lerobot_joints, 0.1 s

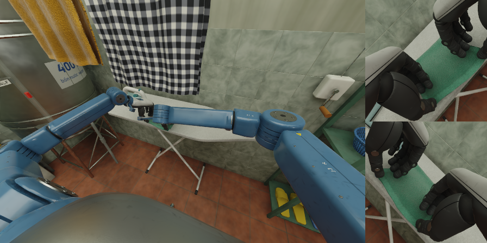R joints 82 -8 -96 88 -146 78 -93, 658 357 906, 17 6 -98, 93 31 18, 21, tips 22 45 177, 30 88 178, 6 88 178, -18 88 173, -39 92 155. L joints 8 68 -4 111 70 -59 2, 674 502 904, 9 -3 -100, -94 33 -10, 23, tips 21 -45 176, 30 -89 178, 5 -89 177, -18 -90 173, -40 -92 155. Torso joints 338. Camera 135 37 1460, 70 28 -65, 37 -93 0
{"right_j1.pos": 82.2, "right_j2.pos": -8.4, "right_j3.pos": -96.1, "right_j4.pos": 88.4, "right_j5.pos": -145.6, "right_j6.pos": 78.3, "right_j7.pos": -93.2, "right_grip.pos": 16, "right_thumb_x.pos": 21.6, "right_thumb_y.pos": 45.4, "right_thumb_z.pos": 176.5, "right_index_x.pos": 29.7, "right_index_y.pos": 88.2, "right_index_z.pos": 178.0, "right_middle_x.pos": 5.8, "right_middle_y.pos": 87.8, "right_middle_z.pos": 178.0, "right_ring_x.pos": -17.6, "right_ring_y.pos": 88.5, "right_ring_z.pos": 172.8, "right_little_x.pos": -39.2, "right_little_y.pos": 91.9, "right_little_z.pos": 155.3, "left_j1.pos": 7.5, "left_j2.pos": 68.5, "left_j3.pos": -3.7, "left_j4.pos": 110.6, "left_j5.pos": 69.9, "left_j6.pos": -58.5, "left_j7.pos": 1.8, "left_grip.pos": 17, "left_thumb_x.pos": 21.2, "left_thumb_y.pos": -44.5, "left_thumb_z.pos": 176.4, "left_index_x.pos": 29.7, "left_index_y.pos": -88.5, "left_index_z.pos": 178.0, "left_middle_x.pos": 5.2, "left_middle_y.pos": -88.8, "left_middle_z.pos": 177.3, "left_ring_x.pos": -17.5, "left_ring_y.pos": -89.7, "left_ring_z.pos": 172.6, "left_little_x.pos": -39.5, "left_little_y.pos": -92.5, "left_little_z.pos": 155.1, "t1.pos": 338.2}

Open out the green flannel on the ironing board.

{"right_j1.pos": 82.1, "right_j2.pos": -8.4, "right_j3.pos": -96.3, "right_j4.pos": 88.4, "right_j5.pos": -145.8, "right_j6.pos": 78.2, "right_j7.pos": -93.1, "right_grip.pos": 13, "right_thumb_x.pos": 21.6, "right_thumb_y.pos": 47.9, "right_thumb_z.pos": 176.5, "right_index_x.pos": 29.7, "right_index_y.pos": 84.7, "right_index_z.pos": 178.0, "right_middle_x.pos": 5.8, "right_middle_y.pos": 84.3, "right_middle_z.pos": 178.0, "right_ring_x.pos": -17.6, "right_ring_y.pos": 85.0, "right_ring_z.pos": 172.7, "right_little_x.pos": -39.2, "right_little_y.pos": 87.8, "right_little_z.pos": 155.3, "left_j1.pos": 7.5, "left_j2.pos": 68.4, "left_j3.pos": -3.8, "left_j4.pos": 110.5, "left_j5.pos": 69.9, "left_j6.pos": -58.5, "left_j7.pos": 1.7, "left_grip.pos": 15, "left_thumb_x.pos": 21.2, "left_thumb_y.pos": -47.0, "left_thumb_z.pos": 176.4, "left_index_x.pos": 29.7, "left_index_y.pos": -85.0, "left_index_z.pos": 178.0, "left_middle_x.pos": 5.5, "left_middle_y.pos": -86.8, "left_middle_z.pos": 178.1, "left_ring_x.pos": -17.5, "left_ring_y.pos": -86.2, "left_ring_z.pos": 172.6, "left_little_x.pos": -39.5, "left_little_y.pos": -89.0, "left_little_z.pos": 155.1, "t1.pos": 338.0}
